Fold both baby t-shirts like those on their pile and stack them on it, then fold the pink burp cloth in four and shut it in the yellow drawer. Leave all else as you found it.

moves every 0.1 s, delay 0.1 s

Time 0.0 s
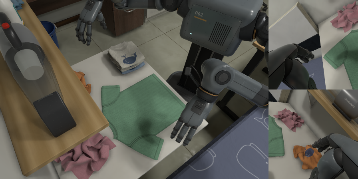C555 R461634410500600501442501418096t517487622i529606624m506607625r482607621e487646497 L547660316500600499557501582096t517513622i529394623m506393625r482393621e644651333

hold
B500500495
B500500482
R500500501 B500500463
R499500502 L498500502 B500500446
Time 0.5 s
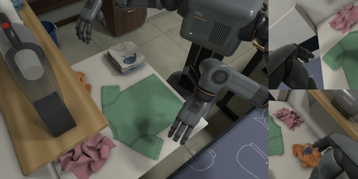C555 R460634415500600501440501420096t517487622i529606623m506607625r482607621e488646499 L543660318500600499559501580096t517513622i529394623m506393625r482393621e643651333

B500500436
R499500502 L499499501 B500500433
B500500434
B500500441
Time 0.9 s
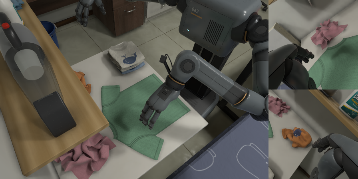C555 R455634444500600501426501433096t517487622i529606623m506607625r482607621e498646519 L519660333500600499574501568096t517513622i529394623m506393625r482393621e621651328

B500500453
B500500469
R501500498 L501500499 B500500486
R501500497 L502500498
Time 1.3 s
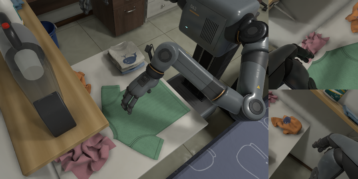C555 R455635463500600500418500443096t517487622i529606623m506607625r482607621e510647534 L504660345500600499582501558096t517513622i529394623m506393625r482393621e602650328

hold
hold
hold
hold
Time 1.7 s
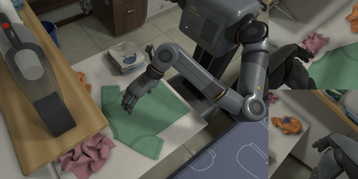C555 R456635462500600501418501443096t517487622i529606623m506607625r482607621e510646534 L505660345500600499581501558096t517513622i529394623m506393625r482393621e602651328

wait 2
Lm500505500r500501500
Lm500529496r502518501
Lm500553478r504547491
Li500501500m500551461r505561462
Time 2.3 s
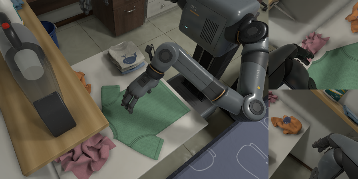C555 R456635462500600501418501443096t517487622i529606623m506607625r482607621e510646534 L505660345500600499581501558092t517513622i529394623m506414623r483406622e603651328

Lm500530457r503543447
hold
hold
Lr500500495
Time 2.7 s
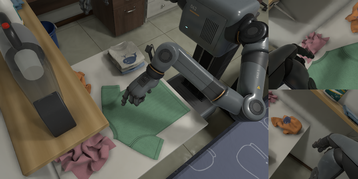C555 R456635462500600501418501443096t517487622i529606623m506607625r482607621e510646534 L505660345500600499581501558071t517513622i529395624m506456577r487460570e603651328

hold
Rm500495500r500499500
Rm500471496r502482501
Rm500447478r504452490
Ri500499500m500449461r505439462
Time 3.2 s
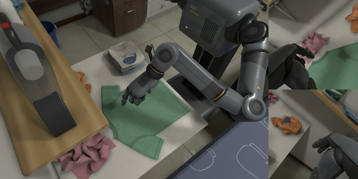C555 R456635463500600501418501443096t517487622i529606623m506596624r483601622e510646535 L505660345500600499581501558071t517513622i529395624m506456575r487460567e602651328

Rm500470457r503458451
Rr501484464
Rr500498482
Rm500499497r500500492
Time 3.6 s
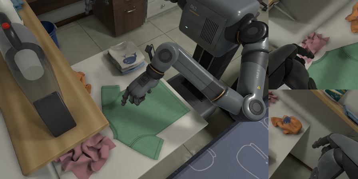C555 R456635463500600501418501443071t517487622i529605624m506545578r487541575e510646535 L505660345500600499581501558071t517513622i529395624m506456575r487460567e602651328

Rr500500495
R500496500e500497500 L500496500e500497500
R500490500e500490500 L500490500e500490500
R500483500e500483500 L500483500e500483500
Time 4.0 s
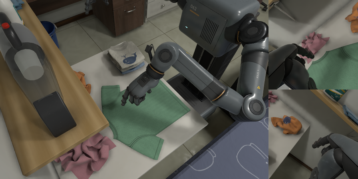C555 R456634462500600501418501443071t517487622i529605624m506544575r487540567e510646534 L505659345500600499581501558071t517513622i529395624m506456575r487460567e602650328

R501477500e499478500 L501477500e500479500
R501474500e498476499 L501474500e499477500
R500475500e499476500 L500475500e499477500
R500477500e500477500 L500477500e499477500
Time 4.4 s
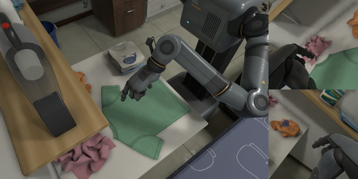C555 R456625462500600501418501443071t517487622i529605624m506544575r487540567e509637534 L505650345500600499581501558071t517513622i529395624m506456575r487460567e602642328

R500479500e500479500 L500479500e500478500
R500479500e500479500 L500479500e500479500
R500479500e500479500 L500479500e500479500
R500478500e500479500 L500478500e500479500
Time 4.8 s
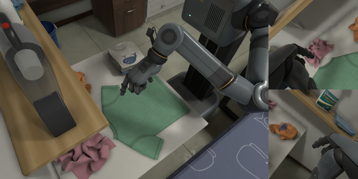C555 R456615462500600501418501443071t517487622i529605624m506544575r487540567e509627534 L505640345500600499581501558071t517513622i529395624m506456575r487460567e602632328

R500479500e500480500 L500479500e500479500
R500482500e501481500 L500482500e501480500
R501487500e503485501 L500487500e502483500
R501494500 L500494500e502491500
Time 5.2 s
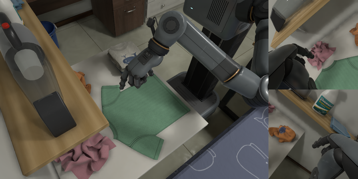C555 R456606462500600501418501443071t517487622i529605624m506544575r487540567e509618534 L505631345500600499581501558071t517513622i529395624m506456575r487460567e602623328

hold
hold
R499499500 L500499500
hold
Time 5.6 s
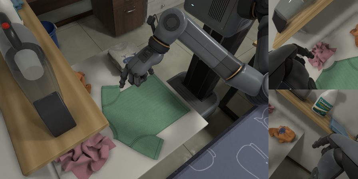C555 R456605462500600501418501443071t517487622i529605624m506544575r487540567e510617534 L505630345500600499581501558071t517513622i529395624m506456575r487460567e603621328

R501500499t500501500 Lt500499500
R503504495500499500500 L502501498
R505509489500497500500t500503501i500498501 L503503495500499500500t500498501i500501501
R506512485500496500500t500502501 L503504493500498500500
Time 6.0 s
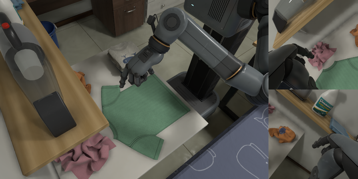C555 R456605462500600501418500443071t517487622i529605624m506544575r487540567e510617534 L505630345500600499581501558071t517513622i529395624m506456575r487460567e603621327

R508514482500496500500t500503501i500496501 L504505492500498500500t500498501i500503501
R509516481500495500500 L505506492500498500500
R510517479499495500500t500502501i500497501 L505506492500498500500t500498501i500503501
R511519477499494500500t500502500i500498500 L505507491500497500500
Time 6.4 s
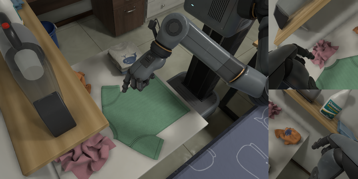C555 R459612454500600501422501437065t517491623i529601625m506544575r487540567e510618534 L507632341500600499580501560067t517510623i529398625m506456575r487460567e606622327

R513520476500494500500t500504500i500497500 L505508490500497500500t500498500i500503500
R514521475500494500500t500503501i500497501 L505509489500497500500t500496501i500503501m500500499
R515521473499494500500t500512503i499489502m500500497r500500498 L506509488500497500500t500492502i500507501m500500498r500500498
R516522471499494500500t500501500i500496500m500501500r500499500 L507510488500497500500t500498500i500502500m500501500r500500499
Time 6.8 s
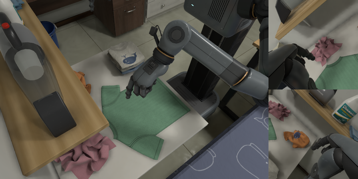C555 R464619445500600501427501431061t517493623i528598625m506544575r487540567e509620532 L509635338500600499578501563063t517508623i528401625m506456575r487460567e609623327

R518523470500494500500t500500499i500500499m500500501r500500501 L506511489500496500500t500493501i500505501m500500499
R519524469500494500500i500503498r500500501 L506512488500496500500t499502499i500497499m500500501r500500501
R520524467499494500500t500501499i500499499 L507512487500496500500t499498499i500501499
R522524467499495500500t500503500i500497500 L507512488500496500500i500500499
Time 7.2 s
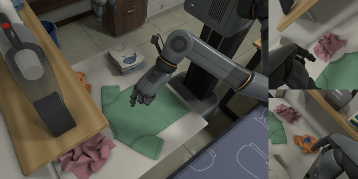C555 R472630431500600501435501424055t517498624i528594625m506544575r487540567e507622529 L512640332500600499574501568054t517501625i528405626m506456574r487460566e614624327

R523523466499495500500t500504500i500495500 L507513488500496500500t500497499i500502499
R524523465499495500500t500504500i500495500 L507514488500496500500t500498500i500504500
R524523465500496500500t500504500i500496500 L506514487500495500500t500495501
R525523464t500504500i500497500 L506515487500495500500t500485501i499513501m500500497r500500498
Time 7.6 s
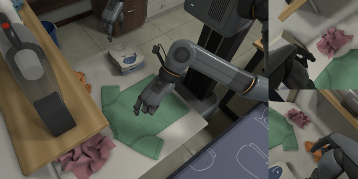C555 R482641416500600500440500420048t517502624i527588625m506544575r487540567e502625521 L515646326500600500569500572051t517499623i528407625m506456575r487460567e618626327

R526522463499498500500t500504500i500496500 L506515487500495500500t500496500i500503500m500500499r500501500
R527521463 L507516488500495500500t500502499i500498499m500500501r500500501
R528519463t500503500i500496500 L507515489500495500500t500498499i500503499m500500501r500499500
R529517464 L506516489500496500500t500501500i500501500m500500501r500499500
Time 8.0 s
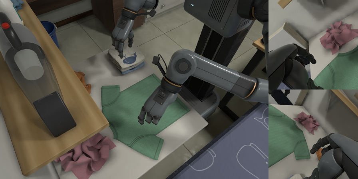C555 R493651400500600500443500418041t517506624i527584625m506544575r487540567e499632506 L517653321500600500564500577041t517492624i527413625m506456574r487460566e622628328

R531516464t500502500i500497500 L506516489500496500500t500498500i500503500e507501501
R534515465t500502500 L506516490500495500500t500490500i499510500m500500498r500500499e506501501
R536513465500501499500i500497500 L505516490500495500500t500497500i500504500m500500501r500501501
R537512467t499502500 L505515490500495500500t500501500m500500501
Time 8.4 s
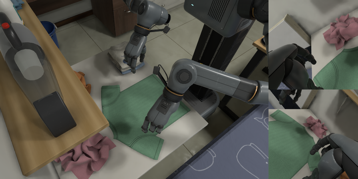C555 R506658385500600500443500418037t517509624i527581625m506544575r487540567e499639489 L520660316500600500558500581036t517489624i527418625m506456574r487459566e625629329

R537511468500501500500t499503500i500497500 L505515491500495500500t500496499i499505499m500500499r500500499
R537511470 L505515492500495500500t500503500i500501500m500500499r500499500
R537511472499502500500t500503500i500498500 L504515492500496500500t500497500i499505500r500500499
R535512474499502500500t500503500 L504516493500496500500t500499500i500499500m500500501r500500501
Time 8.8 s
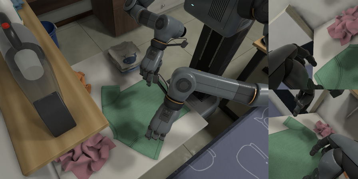C555 R522663371500600501442501419033t517511624i526578625m506544575r487540567e504643471 L522666312500600500552500585030t517486623i526423625m506456574r487459566e626631330

R533512475500502500500t500504500i500498500 L504515493500496500500t500498500
R531512477500502500500t500500499i500499500 L504514494500496500500t500499500i500499500
R529513479499502500500t500506499i499493499m500500498r500500499e516501475 L503514494500496500500t500498500i500501500
R526513482499502500500t500501500i500499500m500500499r500501500e515500479 L503514495500496500500t500496500i500503500
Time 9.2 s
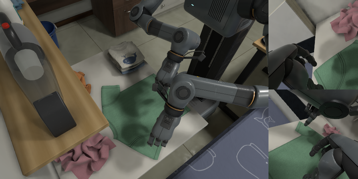C555 R537668360500600501439500421029t517515624i526576625m506544575r487540567e512645457 L524673309500600500547500588029t517485624i526423625m506456575r487460567e627633331

R524514483500503499500t500502500i500498500r500501500e516501481 L503512496500496500500t500499500i500501500
R522515485500504499500i500502500m500500501r500500501 L503512496500496500500t500497500i500502500
R519515487499505500500t500502500i500501500 L502511496499497500500t500494499i499506499m500500498r500500498
R517516490499507500500 L502510496500497500500t500499500i500501500m500500501r500501500
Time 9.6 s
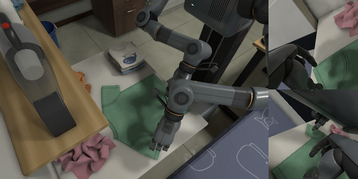C555 R546674353500600501436500423025t517517623i526573625m506544574r487541567e519646448 L525678307500600500542500591026t517483624i526425625m506456575r487459567e627635332

R515517491500509500500 L502509497500497500500m500500501
R514516493500509500500e513498486 L501508498m500500501r500500501
R512513494500508500500e505493486 L501507498500498500500
R506508496e502494491 L501504498
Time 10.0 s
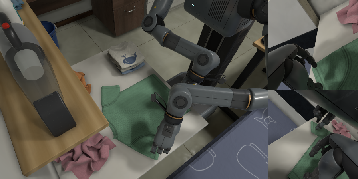C555 R554682348500600500427500432024t517518623i526574625m506544575r487540567e526646442 L526683305500600500538500592023t517481624i526426625m506456575r487460567e627636333

Re501498497
hold
R500500501 L500500501
hold
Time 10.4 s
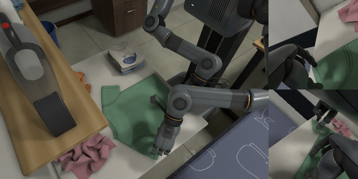C555 R556684347500600500424500435024t517519623i526574625m506544575r487540567e527645440 L526684305500600500537500593024t517482624i526426625m506456575r487460567e627637333

R500501500500501500500e498498499 L500501500
R499502500500503500500e497495497 L500502500
R499504500500504500500e498495496 L500504501500499500500
R500505500500504500500e499495496 L500505501
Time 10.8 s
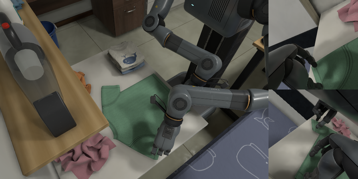C555 R556684347500600500423500436024t517519623i526574625m506544575r487540567e526644439 L526684305500600500537500593024t517482624i526426625m506456575r487460567e627637333

R500505500500505500500e500496496 L500505500500499500500
R500505500500505500500e500496495 L500505499
R500506501500505500500e500496496 L500505500500499500500e499497498
R500505501500505500500e500495496 L500505500500498500500e499494496
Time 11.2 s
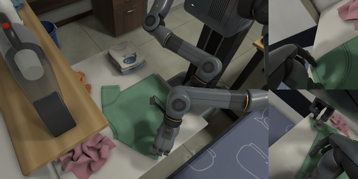C555 R556687347500600500418500442024t517519623i526574625m506544575r487540567e526642437 L526687305500600500535500594024t517482624i526426625m506456575r487460567e627638334

R500504500500504500500e500495495 L500504500
R500503500500503500500e499495496 L500503501
Re499497498 L500503501500500500500
L500503500
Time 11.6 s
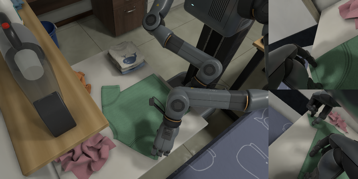C555 R556688347500600500415499447024t517519623i526574625m506544575r487540567e526640436 L526688305500600500534500594024t517482624i526426625m506456575r487460567e626636333

hold
Li500499501
hold
Lt500499500
R499501499t500507499i499493499m500500499r500500499e498496498 L500503500t501492499i500506499m500500499r500500499
R498501499t501517497i499484496m500500497r500500497e496493496 L500503499t501484497i499514496m500500497r500500497
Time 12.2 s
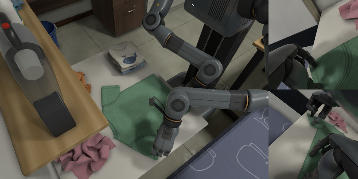C555 R556688347500600500415499447024t517519623i526574625m506544575r487540567e525640435 L526688305499600499534501594023t517481624i526427625m506456575r487460567e626637333

R497501498t503528493i498474492e495492496 L500502498t502475494i498523493
Rt503529490i498473489m500500497r500500497e495493496 L499501498t503471490i498526489m500500497r500500497
R498500499t502519493i499483493m500500497r500500497 Lt502480493i499517493m500500497r500500497
R498500499t501508498i500493498m500500497r500500497e496492497 L499499499t501486495i499513495m500500497r500500497
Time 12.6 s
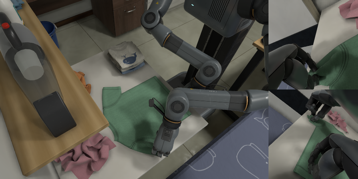C555 R555689346500600500415499447000t518542618i524551619m506544571r487540564e524637434 L525688304500600500534500594000t518461620i524445620m506456571r487460563e626637333

R498500499t499486505i501514506m500500504r500500504e495490496 L500499498t501487496i499512496m500500497r500500497
R498500499t500493503i501507504m500500504r500500504e496491496 L500500498t502484494i499515494m500500497r500500497
R498500499t500491503i501508504m500500504r500500504e496493497 L499500498t502485494i499514494m500500497
R498500499t501505499i500497499m500500501r500500501e497493497 Lt503484494i499516494m500500497r500499498
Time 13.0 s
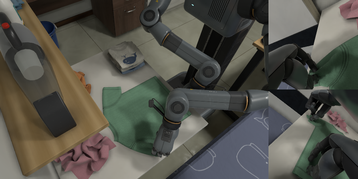C555 R554689346500600500415499448001t517534622i525560624m506544573r487540566e522633433 L525688303500600500534500594000t517461620i524446621m506456567r487460559e626636333

R498500499t501515496i499487495m500500497r500500497 L499500499t503485495i499515494m500500497r500499498e499496497
R498500499t502525491i498478490 L500500498t503478490i498521489m500499498e499494496
R498500499t503524489i498478489m500500497r500500497 L500500498t504477490m500499498r500499499e499496497
R498500499m500500497r500500497 L499500498t504479491i499520490
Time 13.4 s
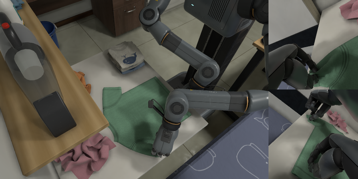C555 R553689345500600500415499447000t516544620i524552621m506544571r487540563e521632432 L525688302500600500534500594000t516460621i524447622m506455564r487459557e625635332

Rt501491504i501509504m500500503r500500502 Lt504481492i498518491r500499499
Rt502492503i501508503m500500505r500500504 L500500500t504482493i499517492
Rt503505499i500496499m500500503r500500503 Lt504481492i498518491
Rt503521491i498480490m500500497r500501498 Lt505475489i498524487
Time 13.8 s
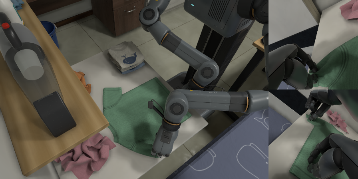C555 R553689345500600500415499447000t517539622i524557624m506544574r487540565e521632432 L525688302500600500534500594000t515460621i524446623m506455563r486458556e625635332

Rt504528486i498473485m500500497r500500497 Lt506474488i498525486
Rm500500497r500500497
Rt506523488m500500497r500500497 Lt507474488i498525486
Rm500500497 Li498526485
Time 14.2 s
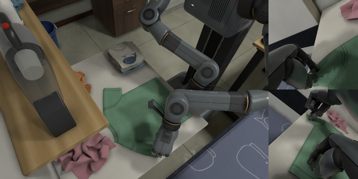C555 R553689345500600500415499447000t513549619i524547621m506544570r487541562e521632432 L525688302500600500534500594000t514458621i524447623m506455563r486458556e625635332

Rt507517492i499485491m500500497r500500497
Rt504489506i501511507m500499506r500499506 Lt507474487
Rt504490506i501511507m500499506
Ri500506505r500500506 Li498526485
Rt505502500i500498499m500500501r500501501
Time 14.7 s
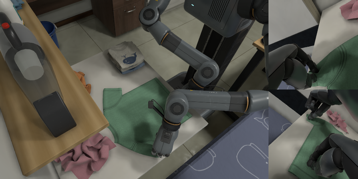C555 R553689345500600500415499447000t512548620i523546622m506544572r487540563e521632432 L525688302500600500534500594000t512457621i524448623m506455563r486458556e625635332

Rt507515494i499485492m500500497r500500498
Rt508526486i498476483r500500497 Li498525485
Rt508524487i498478485m500500497r500500497
Rm500500497r500500497 Lt510475488
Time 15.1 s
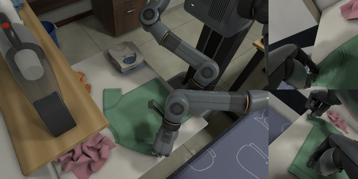C555 R553689345500600500415499447000t512551620i523541620m506544573r487540565e521632432 L525688302500600500534500594000t511456620i524449623m506455563r486458556e625635332

Rt508520489i499485490m500500497r500500497
Rm500500497r500500497
Rm500500497r500500497
Ri499485489m500500497r500501497
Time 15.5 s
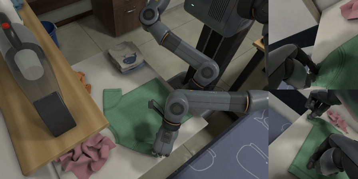C555 R553689345500600500415499447000t512553619i523538619m506546571r487540561e521632432 L525688302500600500534500594000t510456620i524450622m506455563r486458556e625635332

Rm500500497
Rt506512495i499491494m500500497r500501497
R500499500t505508497i500496496m500500498 Li498524485
R500498500500499500500t504503500i500501498m500499500r500500501
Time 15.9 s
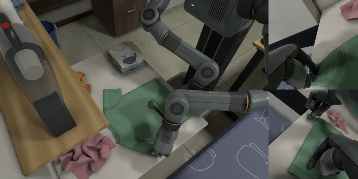C555 R553689345500600500415499447000t512553619i523538618m506547569r487541557e521632432 L525688302500600500534500594000t510455620i524450622m506455563r486458556e625635332

R501497499500498500500t502493504i501510503m500499501r500499505
R502496498500496500500t499483505i501519505m500498503r500499509
R502496498500495500500t502483505i501516506m500498503r500499508
R502495498500495500500t502481504i502518505m500499502
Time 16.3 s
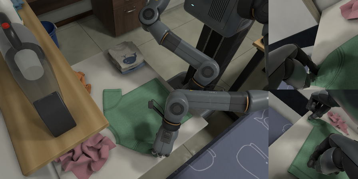C555 R553688345500600500417499445000t511550621i523545619m506547570r487540562e520631432 L525688302500600500534500594000t509454620i524451622m506455563r486458556e625635332

R502495498500495500500t503492501i501506502m500498503 Li498523486
R502497497500494500500t502492500i501507501
R502498497500494500500t502498499i500501500m500499502
R503499497500495500500t501494499i500505500
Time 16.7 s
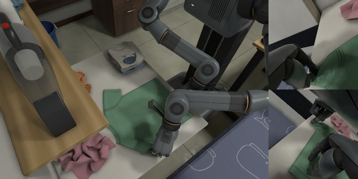C555 R554686343500600500421499438005t514532625i525562624m506544574r487540566e519630432 L525688302500600500534500594000t508454620i524453622m506455563r486458556e625635332

R503500496500495499500t501498500i500501500 Lt512477489
R503500496500495499500t501493500i501506500
R502499496500495500500t500497500i500503500
R502499496500496500500t501493500i501507501 Li499514491
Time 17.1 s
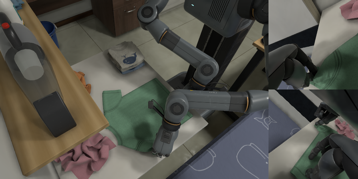C555 R555686342500600500426500433010t516528624i525565624m506544575r487540566e519629432 L525688302500600500534500594000t508450618i523458619m506454563r486458556e625635332

R502500497500497500500t501494500i501506501 Lt511482491i499512492
R501501498
R501502499
R500503500
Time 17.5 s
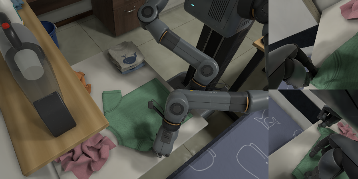C555 R556686340500600500430500429022t517520624i526573625m506544575r487540566e519629431 L525688302500600500534500594000t509448617i523462617m506454563r486458556e625635332

R500505500
R500506500
R500505500
R500505501e500498499
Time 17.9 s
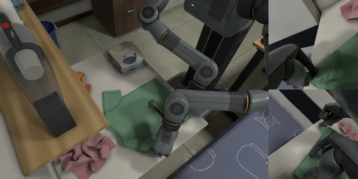C555 R556688340500600500430500429023t517519624i526574625m506544575r487540566e519629431 L525688302500600500534500594000t509448617i523462617m506454563r486458556e625635332

R500504501
R500503500t500499500 L500500500
hold
hold
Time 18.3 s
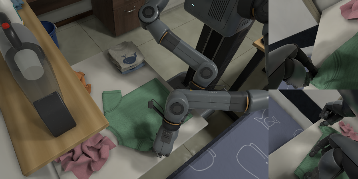C555 R556689340500600500430500429023t517519624i526574625m506544575r487540566e519629431 L525688302500600500534500594000t509448617i523462617m506454563r486458556e625634332

Rt500499499
Rt500502500i500499500
Rt500506499i499495499m500500499r500500499
R499504500t501512499i499489498m500500497r500500498
Rt502520496i499481495r500500497
Rt502524493i498478492m500500497r500500497
R499503500t501515496i499487496m500500497r500500497
